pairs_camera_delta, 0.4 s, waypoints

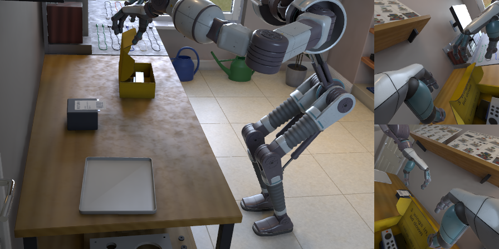R -210 -458 2026, -39 90 21, -66 -12 -74, 78, tips 22 16 153, 30 98 155, 6 130 155. L -237 -356 1830, -37 72 58, 79 57 -21, 59, tips 21 -18 153, 30 -97 155, 6 -98 154. Base. Camera 1633, 9 -87 -48

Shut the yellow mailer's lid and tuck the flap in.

R: position x=-34 y=-13 z=+12 rotation rx=-1.0 ry=+0.5 rz=+2.0 grip=-5 thumb thumb_x=+0 thumb_y=+1 thumb_z=+0 index index_x=+0 index_y=+0 index_z=+0 middle middle_x=+0 middle_y=-9 middle_z=+0 | L: position x=-10 y=-4 z=-1 rotation rx=+0.5 ry=-2.5 rz=-0.6 grip=+1 thumb thumb_x=+0 thumb_y=+1 thumb_z=+0 index index_x=+0 index_y=+0 index_z=+0 middle middle_x=+0 middle_y=+1 middle_z=+0 | base forward=+0 left=+0 turn_left=+0.0
